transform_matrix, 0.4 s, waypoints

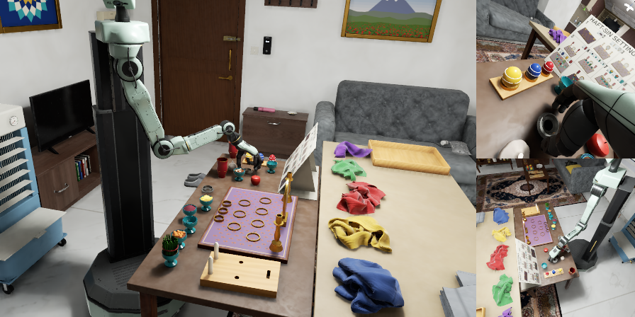R 179 583 816, 0 0 -100, 39 92 0, 68, tips 19 13 149, 31 99 150, 8 100 150, -14 49 80. Base. Camera 1737 -414 1642, -79 47 -39, 50 87 5
matrix: -0.920 0.392 0.001 0.179 0.392 0.920 -0.005 0.583 -0.003 -0.004 -1.000 0.816; gripper: 0.068; thumb: 0.019 0.013 0.149; index: 0.031 0.099 0.150; middle: 0.008 0.100 0.150; ring: -0.014 0.049 0.080
base: 0.000 0.000 0.000

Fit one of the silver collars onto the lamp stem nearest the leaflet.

matrix: -0.918 0.397 0.002 0.178 0.397 0.918 -0.006 0.581 -0.004 -0.004 -1.000 0.804; gripper: 0.065; thumb: 0.019 0.017 0.149; index: 0.031 0.097 0.150; middle: 0.008 0.098 0.150
base: -0.001 0.000 0.000
